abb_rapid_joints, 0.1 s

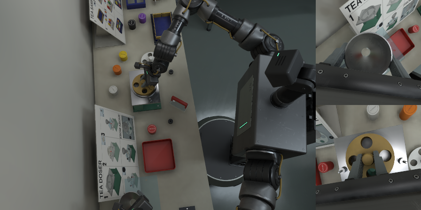R joints 105 23 -112 107 -59 -16 -27, 593 -127 969, 43 14 -89, 33 -94 0, 25. L joints 139 67 -126 108 -68 18 -82, 519 439 1112, 36 -25 -90, -56 -83 0, 89. Torso joints 732. Camera 410 365 2114, 7 -32 -95, -98 -18 -2
T_ROB_R: MoveAbsJ [105.2,23.3,-111.8,107.2,-59.1,-15.5,-27.2], vmax, fine, tool0;
T_ROB_R: g_MoveTo 24.5;
T_ROB_L: MoveAbsJ [139.5,67.3,-126.2,107.5,-67.6,17.7,-81.6], vmax, fine, tool0;
T_ROB_L: g_MoveTo 88.6;
Set_torso [732.5];

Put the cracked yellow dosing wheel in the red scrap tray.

T_ROB_R: MoveAbsJ [109.4,23.8,-109.4,107.8,-61.7,-10.3,-27.6], vmax, fine, tool0;
T_ROB_R: g_MoveTo 12.7;
T_ROB_L: MoveAbsJ [139.6,67.4,-126.2,107.5,-67.8,17.9,-81.5], vmax, fine, tool0;
T_ROB_L: g_MoveTo 73.9;
